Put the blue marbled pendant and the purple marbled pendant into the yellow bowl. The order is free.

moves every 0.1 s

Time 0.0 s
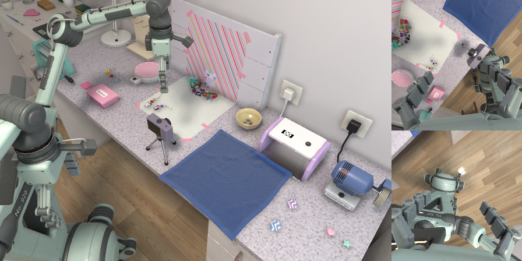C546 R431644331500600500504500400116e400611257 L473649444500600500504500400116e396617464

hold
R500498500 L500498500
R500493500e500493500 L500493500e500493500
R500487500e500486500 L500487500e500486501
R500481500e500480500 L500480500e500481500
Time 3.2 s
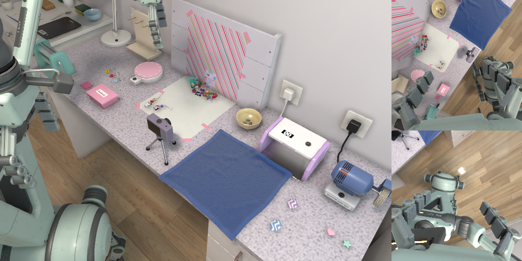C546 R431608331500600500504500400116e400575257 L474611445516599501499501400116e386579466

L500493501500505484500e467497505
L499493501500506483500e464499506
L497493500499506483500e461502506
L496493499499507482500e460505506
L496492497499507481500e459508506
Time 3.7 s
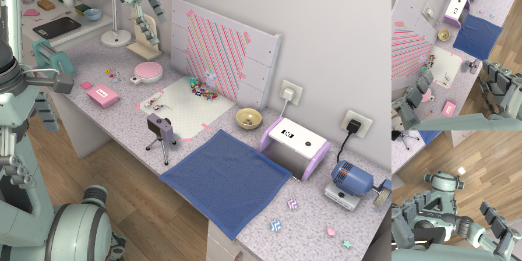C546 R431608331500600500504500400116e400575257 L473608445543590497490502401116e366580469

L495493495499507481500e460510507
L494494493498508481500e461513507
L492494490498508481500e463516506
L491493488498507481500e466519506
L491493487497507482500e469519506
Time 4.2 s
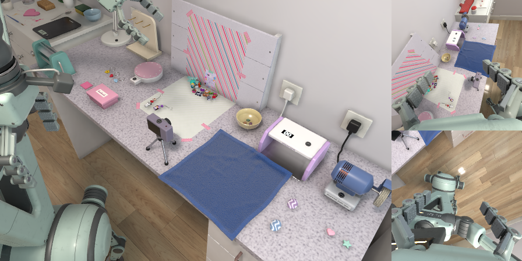C546 R431608331500600500504500400116e400575257 L469604440574565485476506403116e345587472

L491494486497507484500e473519505
L491495486497507485500e477519505
L491495486498506486500e480519505
L491494487498505488500e484517504
L492495488498505491500e488514503
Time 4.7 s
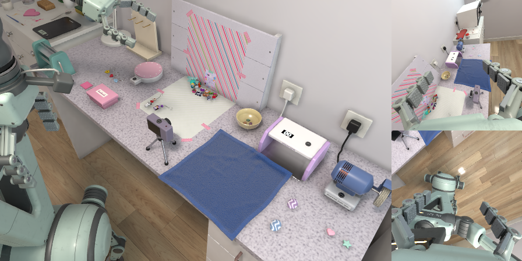C546 R431608331500600500504500400116e400575257 L464601433587541473466510406116e332598475

L493497490498504493500e491511503
L495498493499502495500e493508502
L497499496499501497500e496505501
Le499503501
L500500500500501500500
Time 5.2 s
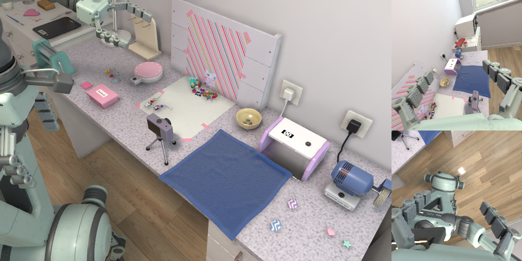C546 R431608331500600500504500400116e400575257 L462600429589533469464511407116e329602475

hold
hold
hold
L501500502499499500500
L501499505498499500500
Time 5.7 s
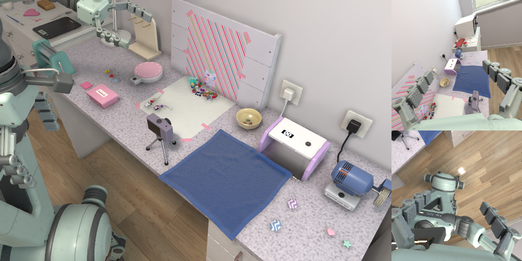C546 R431608331500600500504500400116e400575257 L462600430589532469464510407116e330602476

L502499508496499500500
L503500511493499501500
L505500515491499501500e506515513
L506501517490499501500e509520516
L508503519489499502500e510521516
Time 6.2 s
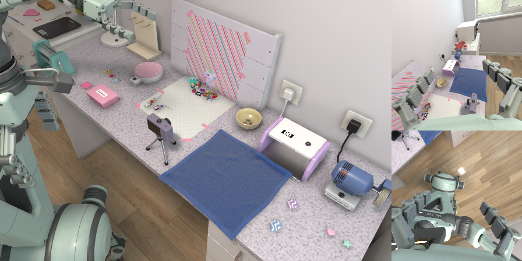C546 R431608331500600500504500400116e400575257 L464600436589529466465497406116e332609481

L510505520487499503500e512523516
L512508520486500503500e515526517
L515512520485500504500e519528517
L518516518484501506500e523529517
L521520513484502507500e527529516
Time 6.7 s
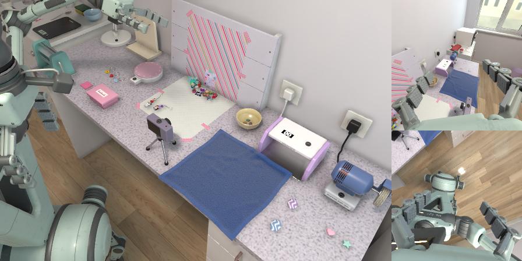C546 R431608331500600500504500400116e400575257 L472606448586525456465466413116e342624491

L524524508484502508500e532528514
L528528502484503510500e537529513
L531530495485505511500e542529511
L533533487486506512500e546525508
L534535478488507513500
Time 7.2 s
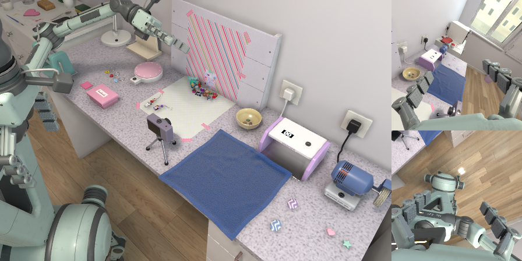C546 R431608331500600500504500400116e400575257 L487621446578526443468438428116e363640497

Re500500500 L535536469490507514500e553520499
L535537461492508515500e555516496
L533535453495509515500e557510491
L529536448498510516500e557503487
L525535443501509516500e557498482
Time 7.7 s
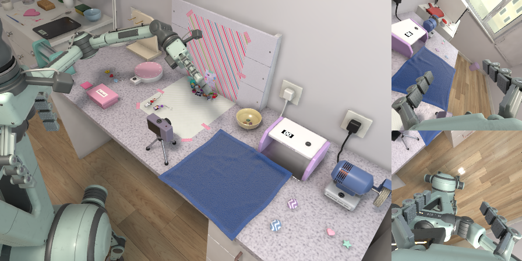C546 R431608331500600500504500400116e400575257 L507643421554539426479421443116e394647494

L522533441504509515500e555494478
Re500499500 L518532441507509514500e553488474
L513532442509508514500e549484470
L510530446512506513500e545479467
L507528451514505511500e540475465
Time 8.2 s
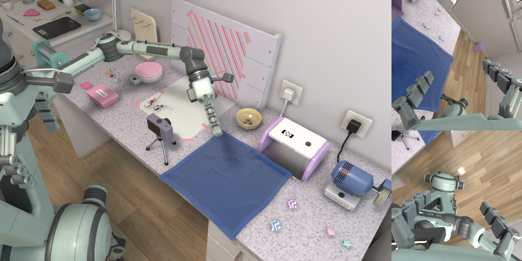C546 R431608331500600500504500400116e400575257 L515661389529563428490427432116e424640478

L505526457516504509500e536474463
L505523464517503507500e531473462
L505520471518502506500e527471460
L504517477519500504500e521471461
L505513483519499502500e516472462
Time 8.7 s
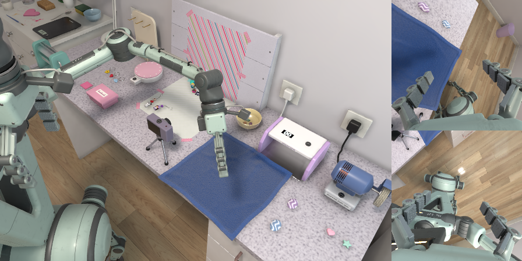C546 R431608331500600500504500400116e400575257 L518672372517586453495453412116e440625457

L506509488518498501500e513473462
L507505492517498500500e509474464
L507502496516498498500e506476467
L507500498515497498500e503478469
L507497500514496497500e502481471
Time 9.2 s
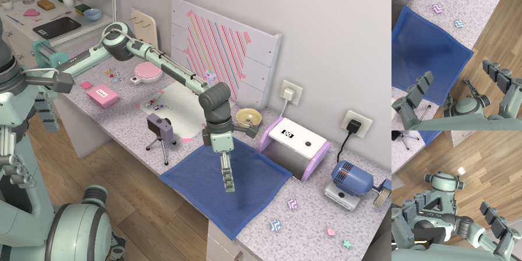C546 R431608331500600500504500400116e400575257 L521674369519596479499479402116e445612437

L507495501512497497500e500484475
L506494502510498497500e499486479
L505495502508498497500e499488483
L504495501507498497500
L503496501505498498500
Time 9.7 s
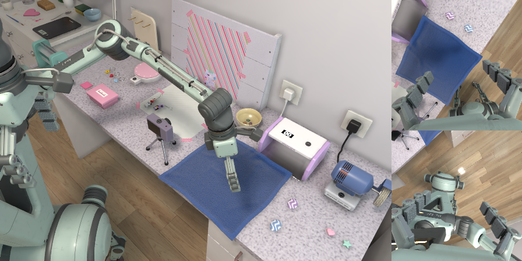C546 R431608331500600500504500400116e400575257 L525671370525597498503498400116e445605426

L501498500503499499500
hold
L500500500
hold
hold
L508505496500499498460
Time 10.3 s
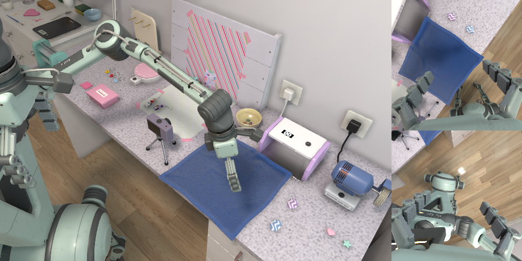C546 R431608331500600500504500400116e400575257 L525671370526596501504500400116e445604425

L516512492500498496460
L522519487501497494460
L527522485501496492460e508512475
L531525482501495490460
L534526481501495488460
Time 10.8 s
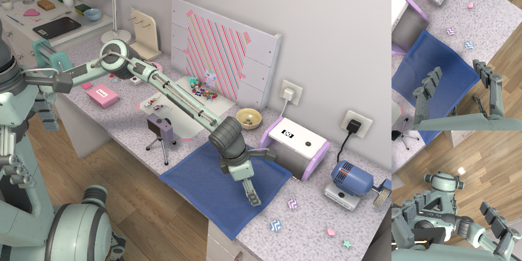C546 R431608331500600500504500400116e400575257 L539682362539592506512501401073e450611413

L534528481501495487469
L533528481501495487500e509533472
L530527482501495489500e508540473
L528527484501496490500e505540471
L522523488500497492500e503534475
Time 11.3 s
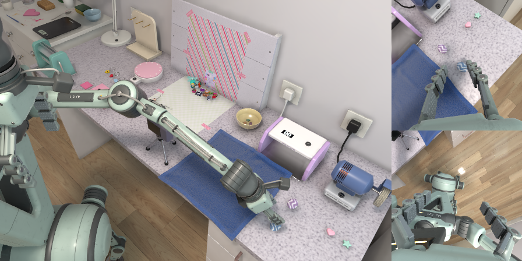C546 R431608331500600500504500400116e400575257 L555696354554584511520500402049e454630397

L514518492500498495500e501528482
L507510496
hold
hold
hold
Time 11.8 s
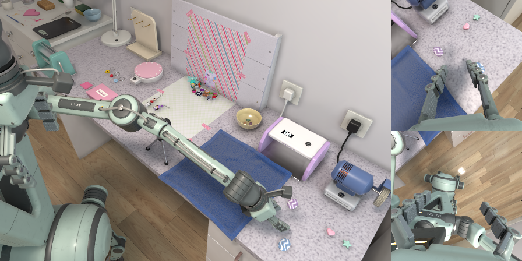C546 R431608331500600500504500400116e400575257 L558701352557581512522500402049e454638392

hold
hold
hold
L502500495500504499505
L504500489500509498500
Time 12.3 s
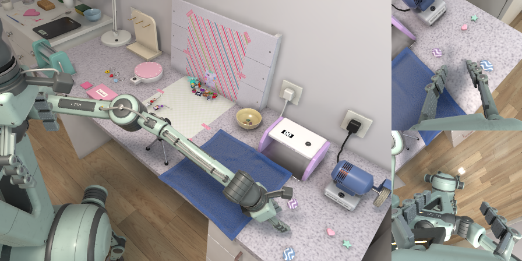C546 R431608331500600500504500400116e400575257 L559701350558581510517499402049e454638392

L505499484500512497500
L505499482500515497500
L505499481500517497500
L506499482499518496500
L506499481499517496500
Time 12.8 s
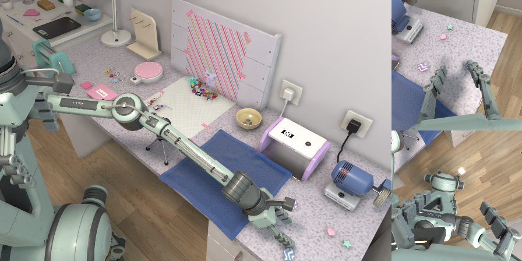C546 R431608331500600500504500400116e400575257 L562700340564577491487499401054e455640395

L506499482500516496500
L505500483500513497500
L505500486500509498500
L503499491499505499500
hold
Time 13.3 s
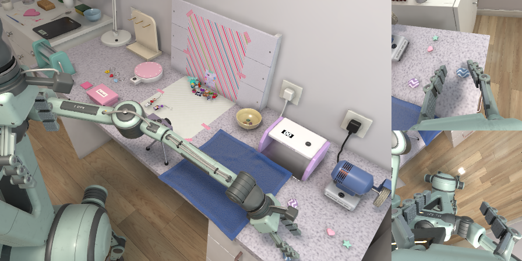C546 R431608331500600500504500400116e400575257 L564700333564574479470499405054e454644392

L500500501500500500500
hold
L500501499
L499506495
L499512491
